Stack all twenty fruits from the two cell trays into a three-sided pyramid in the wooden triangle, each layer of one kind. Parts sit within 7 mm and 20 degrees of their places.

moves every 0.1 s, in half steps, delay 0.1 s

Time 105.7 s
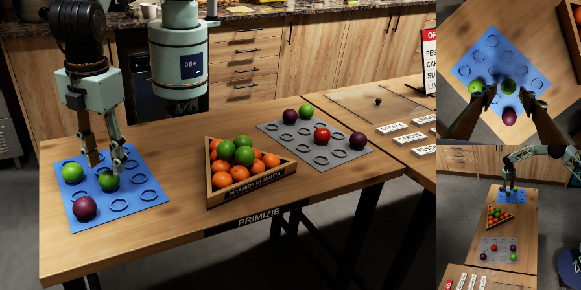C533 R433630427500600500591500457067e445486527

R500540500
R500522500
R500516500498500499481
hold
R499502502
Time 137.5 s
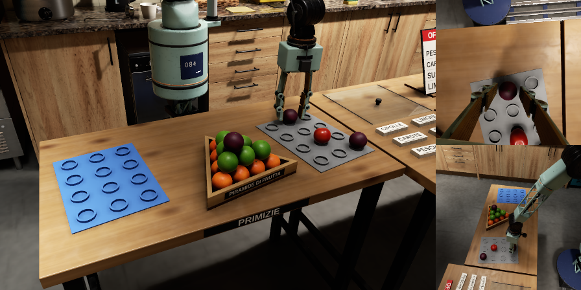C533 R570638520500600500598500519067e534452570

R500504500498500499500
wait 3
R500500500500500500497
hold
hold
R499480497
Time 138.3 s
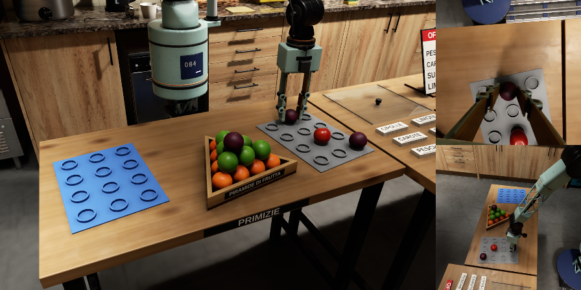C533 R570638520500600500598500519050e534452570

R496456494
R484438473500506500500
R471438448502512501500
R460442430502520501500
R454448423500526500500
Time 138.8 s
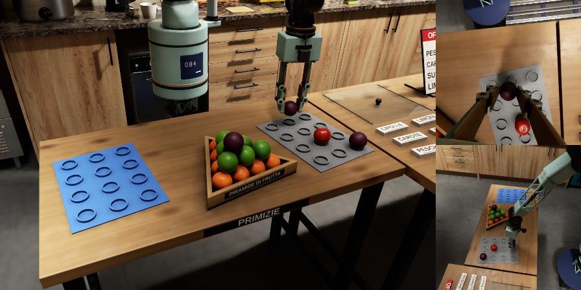C533 R565625512500600500599500513050e525445571

R452456418500530500500
R451460414500532500500
R452464412499530502500
R452468412497530501500
R450472411497530501500
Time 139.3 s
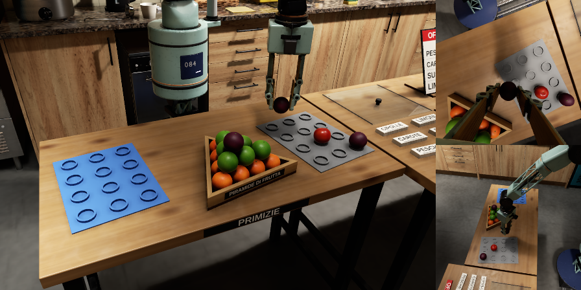C533 R552613490501600501599500484050e513446564

R447474413497530501500
R448478411497532501500
R450478411497532501500
R448484409497530501500
R448490409497530501500
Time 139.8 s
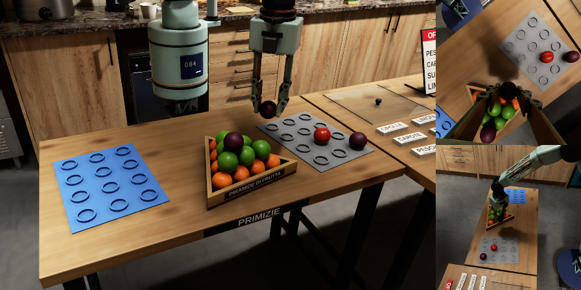C533 R539607468501600501591500458050e505452556

R450498411496526501500
R455510421496522501500
R469522443496514501500
R482528466
R494520487
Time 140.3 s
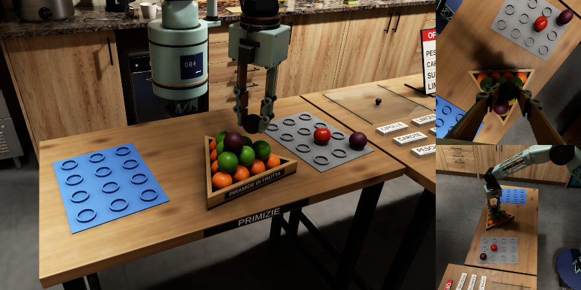C533 R526609446501600502579500439050e497465543

hold
hold
hold
R500516500
R500530500
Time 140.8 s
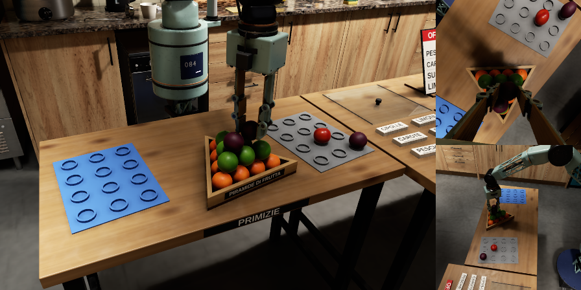C533 R525610445501600500579499439050e498465543

R500530500
R500514500500500500512
hold
R500502500
hold
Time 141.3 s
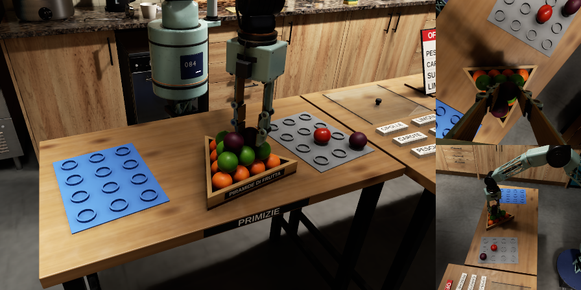C533 R525615445500600500579500439057e498468541

hold
hold
R500478500
R504456501500500500504
R524442510500498500500
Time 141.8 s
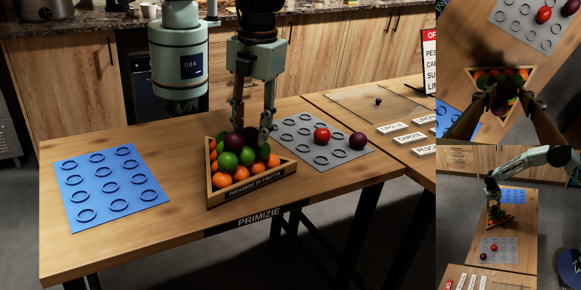C533 R525612445500600500579499439062e498467542

R549446519500494500500
R576462530501486503500
R591482537501476503500
R599502538502470501500
R599506540500468500500
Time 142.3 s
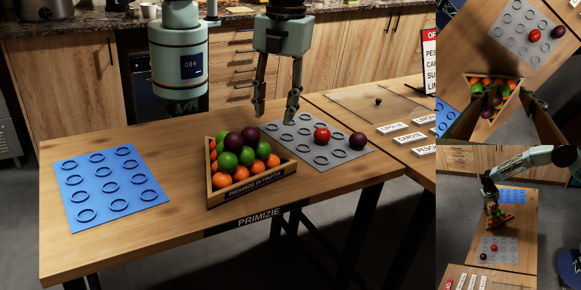C533 R543603452500600500587500451066e506461549

R599510540501468498500
R599516540501468498500
R597518537501468498500
R597520537501468498500
R595522536501470498500
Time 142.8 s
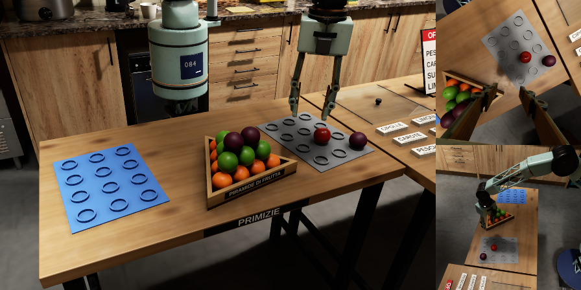C533 R573607463499600500598501482066e525464554

R595524538501470498500
R595526538501468498500
R595530538501468498500
R593534536501468498500
R590538534499470497500
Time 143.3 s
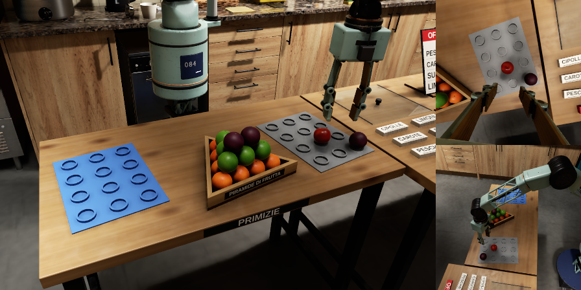C533 R596613472499600500600501509066e538470557

R584544533499474496500
R574546531499478496500
R552546520501486498500
R530540512
R511524504
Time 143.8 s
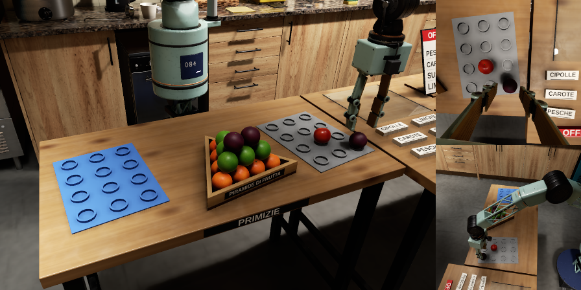C533 R615625480498600500596501529066e552481560

hold
hold
R499500497499500497500
hold
R500498500
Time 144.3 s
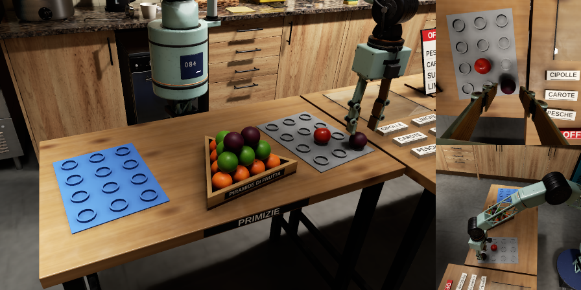C533 R616627480500600500596500529066e552482560

R500502500
R500522500
R500544500
R500552500
R500542500
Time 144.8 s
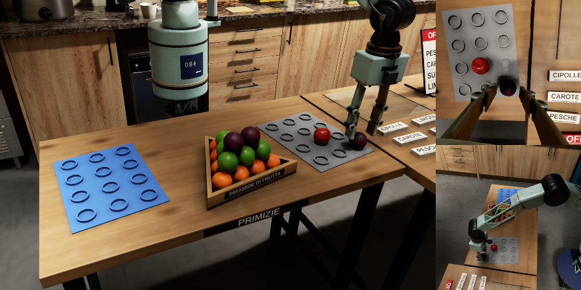C533 R616633480500600500596500529066e553485559

R500524500
R499512502500500500482
R499506502
hold
R500502500
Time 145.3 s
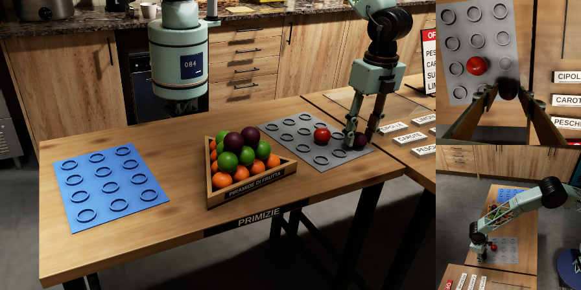C533 R616638480500600500596500529052e554489557

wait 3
R500500500500500500497
hold
hold
R498478499
R492454497
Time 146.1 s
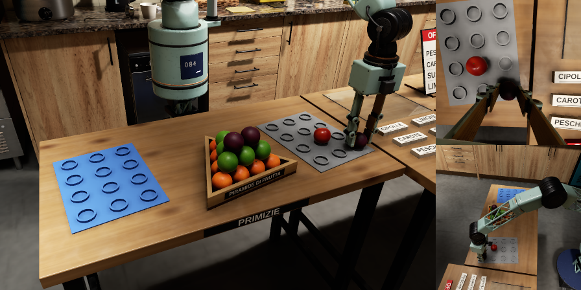C533 R616638480500600500596500529050e554489557

R469436492
R443434483500498500500
R423436478502494501500
R415440476502492501500
R410448474502492501500
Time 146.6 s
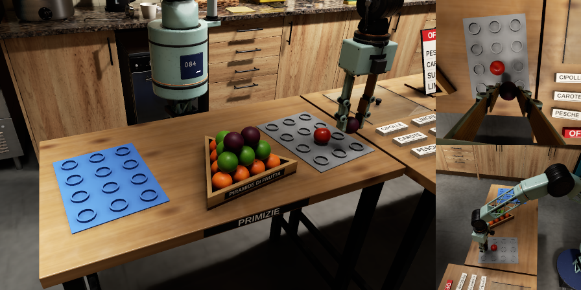C533 R603621476501600499595500532050e545476558

R408452473502492501500
R406454472501492503500
R406458472501494503500
R403462474501494503500
R402464471501492503500
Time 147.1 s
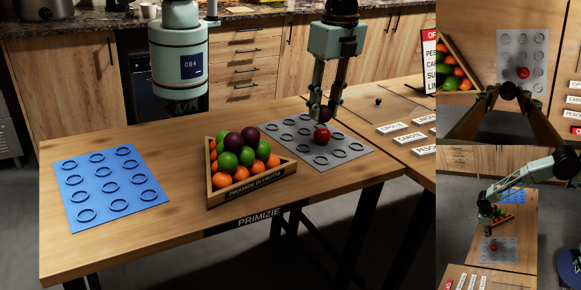C533 R574608468502600499592499539050e525461557

R402466471501490503500
R400468471501492503500
R398474472501492504500
R400478471501492504500
R400480471499492502500
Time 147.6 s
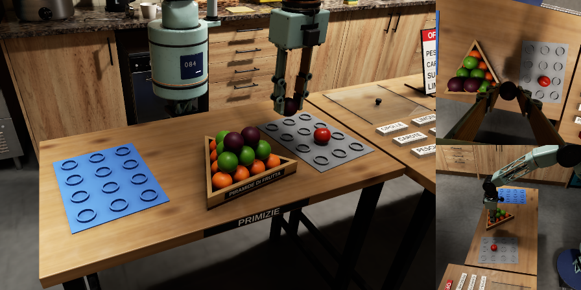C533 R550601461501600500589499546050e512455555

R398488470499492502500
R398498470501494503500
R400508471501494503500
R410528474499494502500
R425546479499494502500
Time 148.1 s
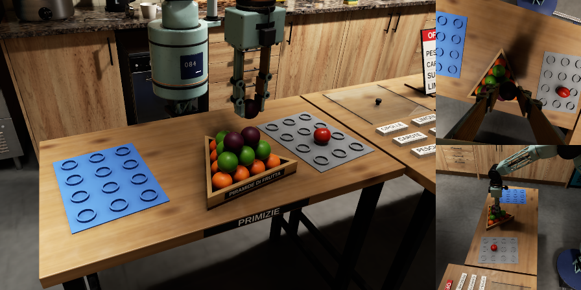C533 R522600454501600501585499552050e496453551

R454554487
R479546495
R496524499
hold
hold
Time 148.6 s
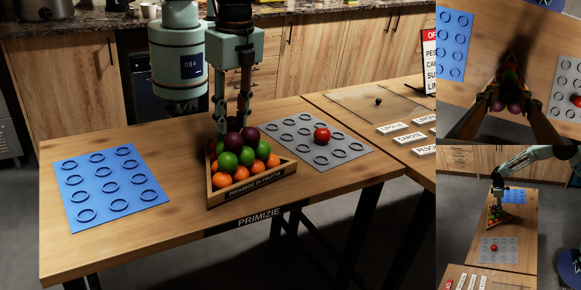C533 R513611451501600501584499554050e491459545

hold
R500516500
R500530500499500502500
R500528500
R502512501498500499513
